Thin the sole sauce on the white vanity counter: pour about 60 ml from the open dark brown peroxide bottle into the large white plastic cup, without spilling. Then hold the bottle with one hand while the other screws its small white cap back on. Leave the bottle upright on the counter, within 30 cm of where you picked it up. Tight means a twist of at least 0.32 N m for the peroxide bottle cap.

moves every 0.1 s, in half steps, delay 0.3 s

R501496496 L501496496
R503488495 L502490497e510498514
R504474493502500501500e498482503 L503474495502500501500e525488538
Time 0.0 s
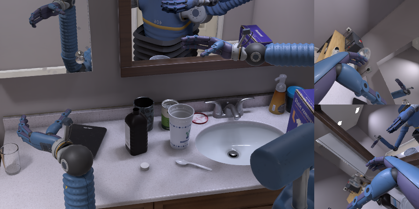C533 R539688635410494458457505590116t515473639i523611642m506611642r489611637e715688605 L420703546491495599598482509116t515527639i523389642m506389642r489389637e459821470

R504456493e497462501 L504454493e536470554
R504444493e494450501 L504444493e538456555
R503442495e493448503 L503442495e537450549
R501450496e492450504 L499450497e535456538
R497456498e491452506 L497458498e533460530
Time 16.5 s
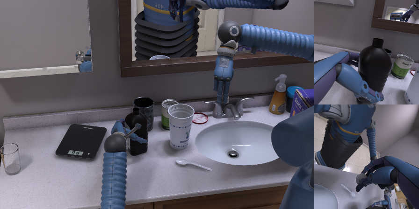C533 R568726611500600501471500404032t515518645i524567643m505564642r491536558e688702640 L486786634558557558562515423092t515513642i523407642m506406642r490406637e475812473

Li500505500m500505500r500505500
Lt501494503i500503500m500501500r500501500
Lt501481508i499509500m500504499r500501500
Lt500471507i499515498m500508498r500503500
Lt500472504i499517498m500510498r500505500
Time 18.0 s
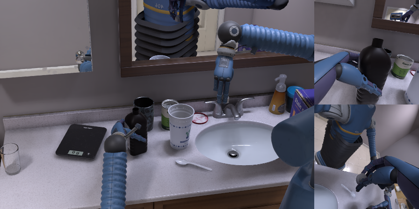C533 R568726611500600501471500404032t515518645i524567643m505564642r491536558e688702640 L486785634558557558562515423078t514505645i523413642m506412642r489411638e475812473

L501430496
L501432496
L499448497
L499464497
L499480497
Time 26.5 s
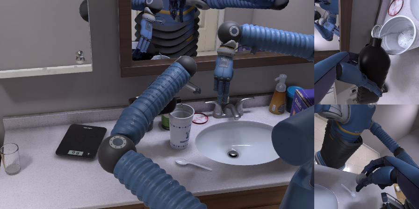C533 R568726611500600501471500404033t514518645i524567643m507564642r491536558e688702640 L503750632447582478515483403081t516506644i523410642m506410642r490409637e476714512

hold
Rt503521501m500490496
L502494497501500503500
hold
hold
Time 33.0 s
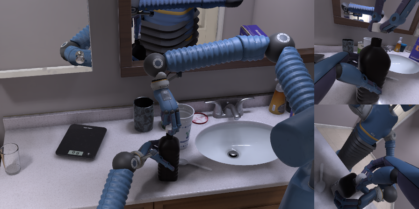C533 R518749595500600500539500408032t515518645i524567643m507565642r491536558e623690643 L518786593577559522515516403077t516502646i523410642m506410642r489409638e457799445

hold
hold
R503504492511500505500 Lt501480502m500511498r500505500
R503512488525500510500
R506512484530500513500
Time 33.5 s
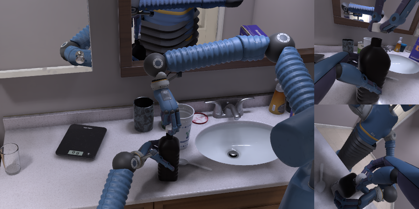C533 R518749595500600500539500408032t515518645i524567643m507565642r491536558e623690643 L518786593577559522515516403077t516502646i523410642m506410642r489409638e457799445

R506510484528500512500
R504506491517500507500
R499502497 Lt502476503m500510498r500504500
R498500503
R497500505
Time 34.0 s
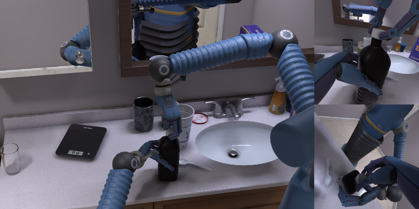C533 R518752594491598520538522410032t515518645i524567643m507565642r491536558e625685641 L518786593577559522515516403080t515505645i523410642m506410642r489409638e457800445

R498498506498500499500
R497496505494500498500
R496498507484500494500
R496498509477500492500
R497500508475500488500 Lt500477504m500511499
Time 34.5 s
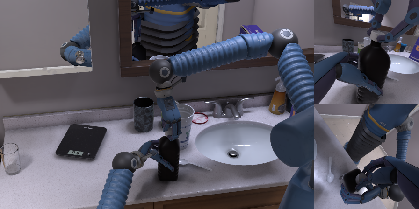C533 R517753595492598520538521410032t515519645i524567643m507565642r491536558e624686641 L518786593577559522515516403081t517505644i523410642m506410642r489409638e457799445

R498500503478502490500
R499500497487500494500
R502500494
R502500494500500500500
hold
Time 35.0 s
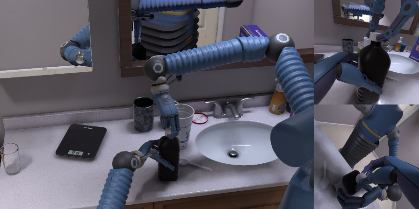C533 R517754596500600501539501408032t515519645i524568643m507565642r491536558e622692643 L518786593577559522515516402077t517502646i523410642m506410642r489409638e457799445

hold
hold
R502500497500504500500
R502504497500510500500
R502504497500522500500 Lt499480502r500505499
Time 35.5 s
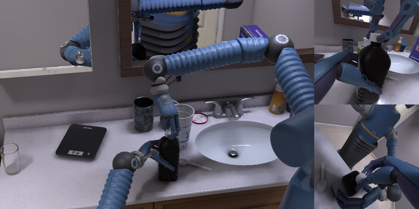C533 R517754596500600500539500408032t515519645i524568643m507565642r491536558e622692643 L518786593577559522515516403077t516502646i523410642m506410642r489409638e457799445

R501502498500536500500
R503502499500562500500
R504502501502586501500e572498508
R507500500502596501500
R507500500500600500500
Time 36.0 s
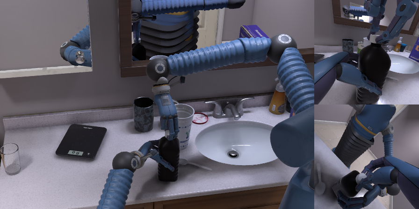C533 R517755595500600499518499402032t515519645i524568643m507565642r491536558e629692644 L518786593577559522515516403079t515504645i523411642m506410642r490409637e457799445

R506502499500600500500
R504502498500598500500 Lt502478503
R503500495501590503500
R503500495501582503500
R503500495500574500500t501519500i499488497m499490497
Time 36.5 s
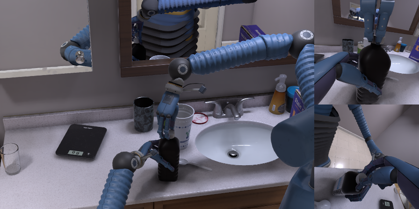C533 R518755596501600499436500423032t515519645i524568643m507565642r491536558e650683641 L518786593578559522515516402079t515504645i523411642m506410642r489409637e457800445

R502500494501566498500
R502500494503560499500
R501500496503556499500e461382404
R502500497500554500500e462416424 Lt503480503m499510499
R502500497500554500500e467448449
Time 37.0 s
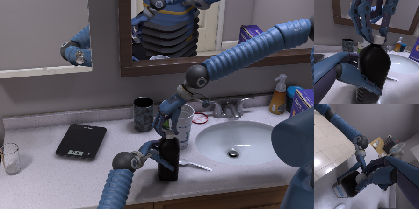C533 R519755595500600498402499482032t515518645i524567643m506564642r491536558e652653622 L518786593578559522515516403078t515503645i523411642m506410642r490409637e457800445

R502500497503554499500e471478478
R501502496501558498500e473510511
R501502496501572498500e467536538
R499500494501584498500e453552552
R498500496502572501500e449546543
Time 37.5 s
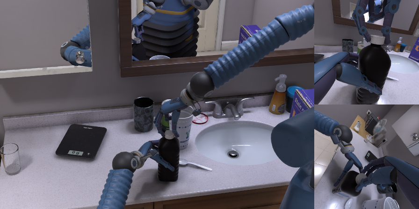C533 R519755595499600499405500531032t515518645i525567643m506564642r491536558e647642612 L518786593578559522515516403077t516503646i523411642m506411642r490409637e457800445

R498500496502550501500e456530526
R501500496501526498500
hold
hold
hold
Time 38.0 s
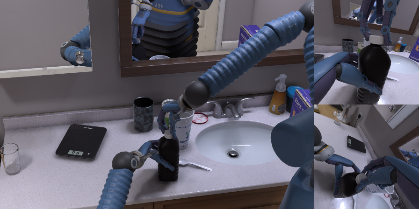C533 R519755594498600499438499578032t515518645i524566643m506564642r491536558e639650620 L518786593578559522515516402077t516503646i523411642m506411642r489410637e457800445

Rt501515500i498492498m500494498e493516514
R499498497t500505500i499497499m500498499e493524522
Rt500499500i501500500m500501500e494528523
Ri501501500e494526520
R499498497i500501500m500501500e495528521
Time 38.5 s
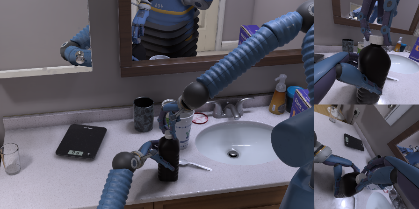C533 R519755594499600499439500579033t515517645i524567643m506564642r491536558e639652622 L518786593578559522515516403077t516503646i523411642m506411642r489410637e457799445

Rt501501500i500502500m500501500e495528521 Lt501481502m500509499
R499498497500498500500t501499500i500503500m500503500e497528522
R499496497500494500500t501494500i500507500m500508500r500498504e500528522
R499494497500482500500t501489499i499508499m500511500r500498506e508526520
R499492497500466500500t500487498i499509499m500511500r500498507
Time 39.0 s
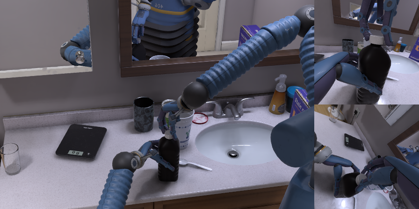C533 R519755594499600499439500579038t514514644i525569643m506566642r491536558e639659627 L518786593578559522515516403079t516504645i523411642m506411643r489409637e457800445

R499492497500442500500i499508499m500509500r500499507
R501496498500420500500t500497499i500505500r500498506e556564538
R503496499502414501500
R502496501502420501500r500499502
R500494500499426502500
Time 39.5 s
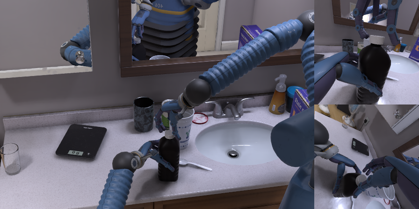C533 R519755594500600499416500554065t515501643i524581642m506581642r491533567e649668633 L518786593577559522515516403080t516506645i523411642m506411643r489409637e457800445

R498498499497428501500r500500501
R498496499499430502500
R498498499500430500500
R501498498500428500500
R499498497500424500500
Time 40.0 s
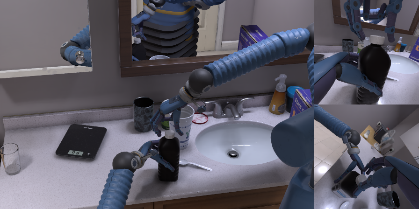C533 R519755595500600500401500486065t515502643i524582642m506582642r491531570e656681640 L518786593577559522515516403080t516506645i523411642m506411643r490409637e457800445

R498496499500420500500 Lt501479503i498517499m500509499r501504500
R498496499500412500500e439556522
R498498499500404500500
R498498496501398498500e413500500
R498498496501394498500
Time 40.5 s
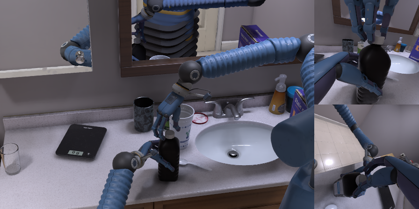C533 R519755595499600500433500426065t515502643i524582642m506582642r491531571e648696646 L518786593577559522515516403081t516506644i523411642m506411643r490409637e457800445

R496494495501394498500e399472482
R498498496501394498500e399472478
R498494496503394499500
R499498494504396498500t500502500i500498500m500498500e408468469
R499498494504396498500t500505501i500495500m500495500e415444457
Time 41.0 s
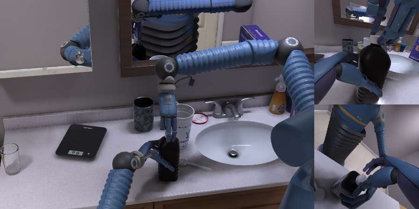C533 R518755595499600499521500402065t515502643i524582642m506582642r491531571e626693644 L518786593577559522515516403081t516506644i523411642m506410643r490409638e457799445

R501494496504402498500i500495500e430444457
R501496496504424498500t500501501i500499500m500499500
R501498498504452498500t500507501i500497499m500497499r500500499e467480480
R502498501503478499500t499500500i500498500m500498500r501500500
Rt500504500i500497499m500497499r500500499
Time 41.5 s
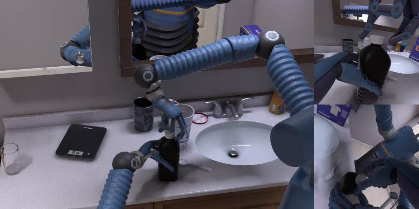C533 R518755594499600499593500463056t515506644i524578642m506578642r491531571e609684636 L518786593577559522515517403081t516506644i523410642m506410643r490409638e457799445

R501496498503498499500t500498499i500499500m501500500r500500501
hold
R501496498502500501500t500501500i500499501m500499501
R502496497t500505500i500496500m500496500
Ri500495500m500495500
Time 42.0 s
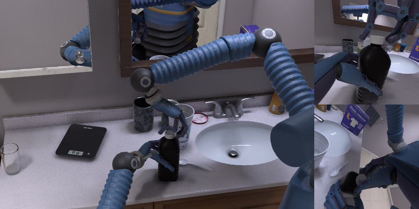C533 R518755595500600500596500473051t515509644i524575642m506575642r491531570e607681635 L518786593577559522515516403081t516506644i523411642m506410643r490409638e457800445

R502498497t500505500i500495500m500495500
Rt500505500i500495500m500495500
R501498498500502500500t500501500i500495500m500495500
Rt500499500i500495500m500495500
R502496497500502500500i499500500m500495500
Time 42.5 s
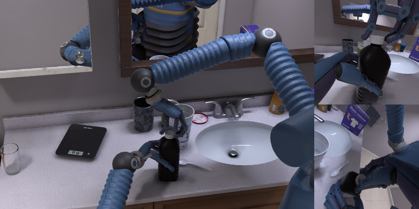C533 R518755594499600500596501472039t515515644i524569642m506570642r491531571e607681635 L518786593577559522515516403081t516506644i523411642m506410643r490409638e457799445

R502496497500506500500t500502500i500499500m499500500
R501498498500512500500t501519501i499492498m500494498r500500497
R500498500500526500500t501534499i498485495m500488494r500500496
R500498500500556500500t501531499
R503498499500586500500t503533498i498484494m499486493r500500496
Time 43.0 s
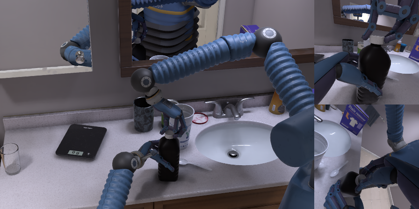C533 R518755594499600500595501469036t515515644i524566642m506565642r491531571e608681635 L518786593577559522515516403081t516506644i523411642m506410643r490409638e457800445

R504498501500598500500t504537498i498482494m499484493r500501496 Li499517499m499509499r499504500
R504498501499600502500t505541496i497481493m499482492
R503500499499602502500r500501497 L501498498
R504500498497602501500i497480493r500501497
R504500498497602501500r500501497e585512517
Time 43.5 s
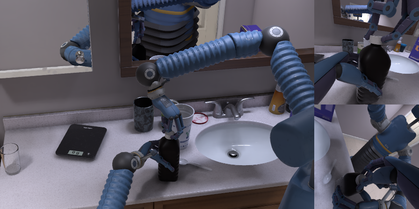C533 R518755595500600501557501418030t513520645i524565642m506565642r491532564e620680638 L518786593577559522515517403081t516506644i523411642m506410643r490409638e457800445

R504500498499600502500r500501497e585512514
R504500498499600502500
R503500495499600502500t506540496r500502498
R502500494499596502500 Lt503479503i499517498
R502500494501590503500e536408443
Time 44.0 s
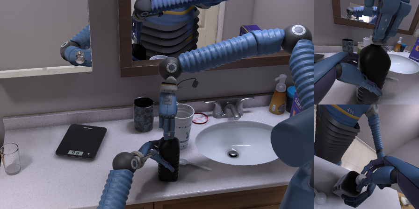C533 R519755595501600501460501408030t514520645i525565642m506565642r491534559e642679639 L518786593577559522515517403081t515506644i523411643m506410643r489409638e457800445

R502500494501582503500e513380420
R502500494501574503500
R501498496501568503500e472374394
R501498496502558501500e466402404
R501498496500544500500e471440435
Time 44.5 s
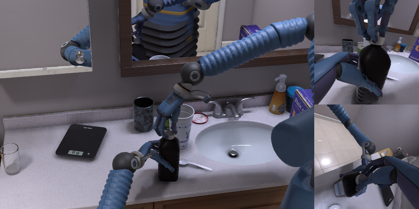C533 R519755595500600500409500459030t515520645i525565642m506565642r491536558e650652622 L518786593578559522515517403083t515508643i523411642m506410643r489409638e458800445

R502500497500538500500e483474472
R501500498502536501500e488492492
R502500497502536501500e488498499
R501496498500498500500e492504504 L501494498500500500500
R501496498500482500500e494504506
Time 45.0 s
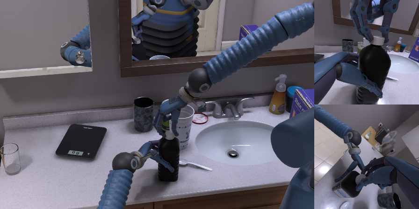C533 R519755595500600499400500503030t515520645i525565642m506565642r491536558e647638607 L518786593578559522515517403083t516508643i523411642m506410643r489409638e458800445

hold
R501498496
hold
L501496496
R500498493502510501500i496479492e487502501
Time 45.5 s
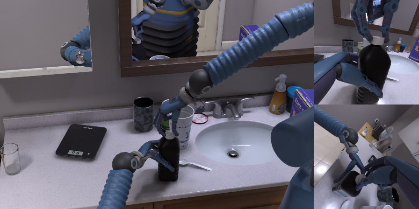C533 R519755595500600499400500505030t516520645i525565642m506565642r491536558e647638607 L518786593578559522515517403083t516508643i523411642m506410643r489409638e458800445

R498500492502524501500e484502502
R498500492502536501500e481504504 L501496498
R499500494502544501500e478506507
R498498496502546501500e479516517
R498498496502546501500e480528530
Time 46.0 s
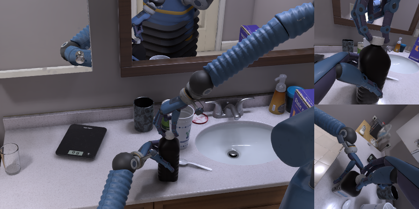C533 R519755594500600500401500517030t515520645i525565642m506565642r491536558e646637607 L518786593578559522515517403083t515508643i523411642m506410643r489409638e458800445

R498500496502540501500e481532535
R499500497502532501500e480530533
R499500497500528500500e480530530
R499500497500526500500e480530530 Lt503476504r501503500
R499500497500524500500e480532530
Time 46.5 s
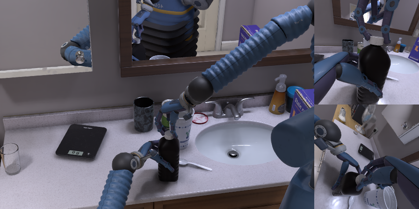C533 R519755594500600501415499552030t514520645i525565642m505565642r491536558e643643613 L518786593578559522515517403083t516508643i523411642m506410643r489409638e458800445

R499500497502524501500t509539496i495480492e478532529
R499500497502522501500e477534530
R499500497500522500500t512539496e477534530
R501500498500520500500e477528523
R501500498500518500500e478520514
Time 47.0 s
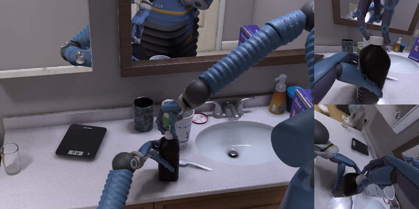C533 R519755594499600501428499569029t511521645i525564642m506566642r491536558e640651621 L518786593578559522514517403082t516508644i523411642m506410643r490409638e458800445

R501500498502514501500
Rt514540496e483506503
hold
hold
R501496498500500500500t516540496
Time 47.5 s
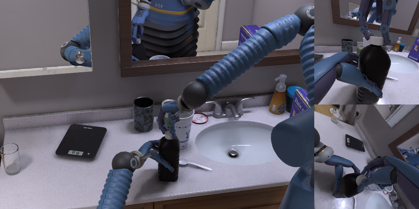C533 R519755594499600501438499578030t510520644i524564642m506566642r491536558e638655624 L518786593578559521514517402082t515508644i523411642m506410643r490409638e458800445

hold
hold
Lt505476504i498517498m500509498r500503499
Rt514538497i496481493m499483493
Rt507518500i498491497m500491497
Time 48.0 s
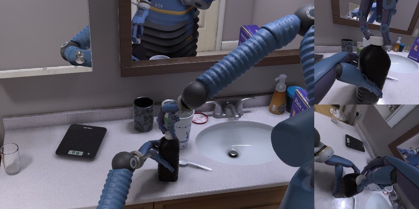C533 R519755594499600500437499577030t512520644i524564642m506565642r491536558e639655624 L518786593578559521514517402082t515508644i523411642m506410643r490408638e458800445

Rt500499500i501500500m500499500
Ri500501500m500501500
hold
Rt502500500i499501499m500500499
R501498496t502499500i500501499m500500499
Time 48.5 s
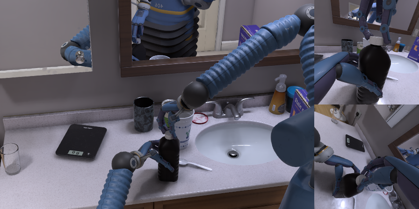C533 R519755594499600500437499577033t510518644i525565642m507567643r491536558e639655624 L518786593578559521514517402082t516507644i523410642m506410643r490409638e458800445

Rt503494500i500505500m500504499r500499501 Lt501475504r500503500
Rt504489500i499510501m500508500r500498506
Rt503487499i499511501m500512500r500496508
Rm500508500r500497508
Rt500496499m500503500r500499506
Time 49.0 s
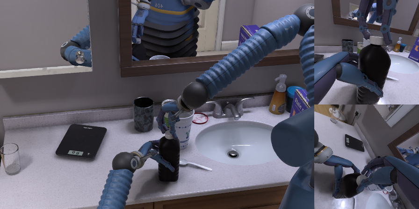C533 R519755594499600501438499578041t513514644i525569642m506571642r491535559e638655624 L518786593578559522515517403081t518507644i522410642m506410643r490409638e458800445

Rt500499500m500499500r500500504
Re491508506 Lt499476503r500504500
R499498497501502498500e489516512
Re489524517
R501500498500502500500e492526519
